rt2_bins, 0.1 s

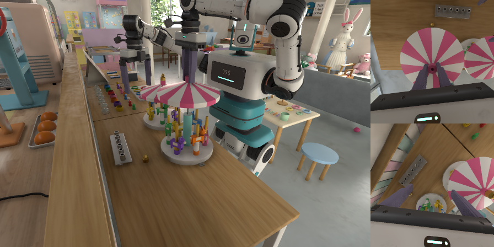R 490 -218 269, 0 0 -100, -93 -38 0, 128. L 371 6 342, 0 0 -100, 0 -100 0, 28. Base. Camera 826 596 549, -53 -70 -48, -81 59 2

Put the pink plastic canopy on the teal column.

0 128 128 128 128 128 128 0 128 127 124 128 128 128 254 128 128 128
